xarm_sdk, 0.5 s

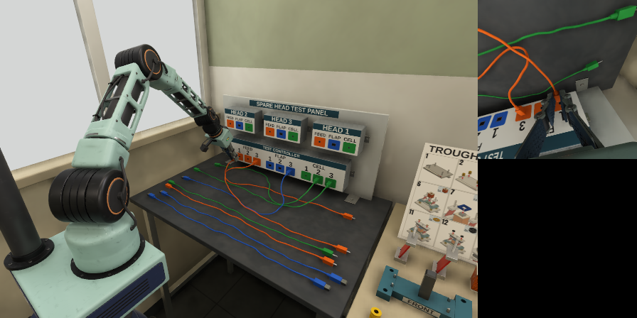R 714 212 77, 57 1 -82, 1 100 1, 13. Base. Camera -134 -508 570, 71 57 -41, 62 -79 -3
arm.set_servo_cartesian([714.3, 212.4, 76.6, 179.3, 35.0, 179.3])
arm.set_gripper_position(79)
base.move(0.0, 0.0, 0.0)

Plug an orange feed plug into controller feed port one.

arm.set_servo_cartesian([722.4, 212.5, 78.1, 179.9, 35.2, 179.6])
arm.set_gripper_position(0)
